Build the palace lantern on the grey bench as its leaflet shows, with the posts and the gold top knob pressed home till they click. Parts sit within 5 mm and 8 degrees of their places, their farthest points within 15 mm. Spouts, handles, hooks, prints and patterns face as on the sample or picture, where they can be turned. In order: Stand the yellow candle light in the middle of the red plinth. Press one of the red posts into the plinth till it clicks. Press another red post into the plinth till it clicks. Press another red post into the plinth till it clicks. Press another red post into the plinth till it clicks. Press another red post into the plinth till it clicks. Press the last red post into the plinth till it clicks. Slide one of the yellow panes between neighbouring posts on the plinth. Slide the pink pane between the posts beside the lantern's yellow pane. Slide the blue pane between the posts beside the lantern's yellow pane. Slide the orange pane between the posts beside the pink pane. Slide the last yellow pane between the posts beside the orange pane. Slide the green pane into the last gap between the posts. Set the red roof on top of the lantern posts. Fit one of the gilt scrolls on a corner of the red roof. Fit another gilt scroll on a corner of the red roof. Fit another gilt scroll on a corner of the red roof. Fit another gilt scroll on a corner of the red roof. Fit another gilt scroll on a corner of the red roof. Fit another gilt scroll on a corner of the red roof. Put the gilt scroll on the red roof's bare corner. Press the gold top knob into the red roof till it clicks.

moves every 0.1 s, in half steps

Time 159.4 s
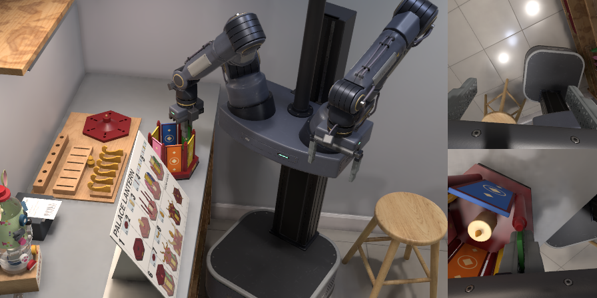C538 R481802643501600500575500566004e522686609 L582751545500600500418500557110e630662599

R500510502
R500510502
R500510502
R502510502
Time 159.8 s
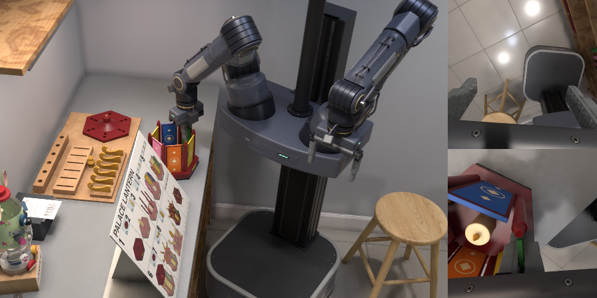C538 R481804643501600500575500566004e519687608 L582751545500600500418500557110e630662599

R500510502
R500510502
R500506502
R500502502500500500522
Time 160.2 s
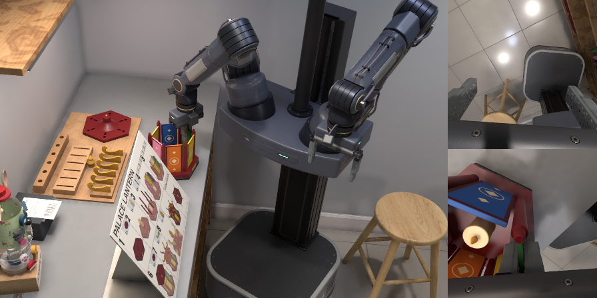C538 R481806643501600500575500566004e517689607 L582751545500600500418500557110e630662599

hold
R500502502
hold
hold
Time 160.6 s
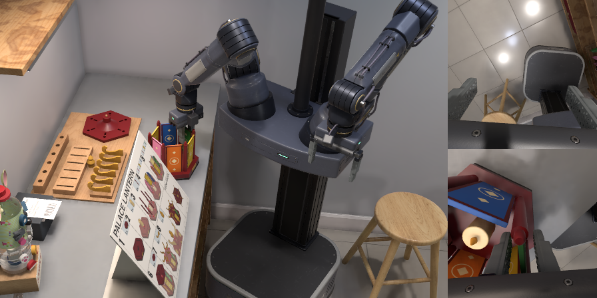C538 R481807643501600500575500566026e517689607 L582751545500600500418500557110e630662599

hold
hold
hold
R500486502
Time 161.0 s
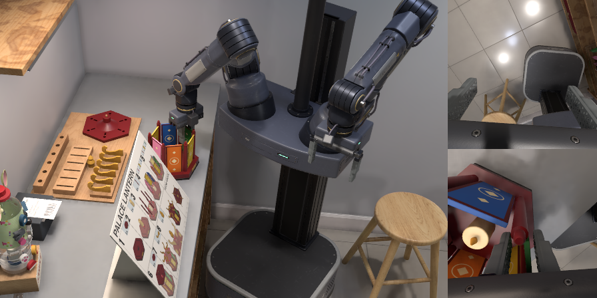C538 R481806643501600500575500566026e517689607 L582751545500600500418500557110e630662599

R500470502500500500524
R496450506500498500500
R491436513500496500500e544468529
R483436521500492500500e533474524
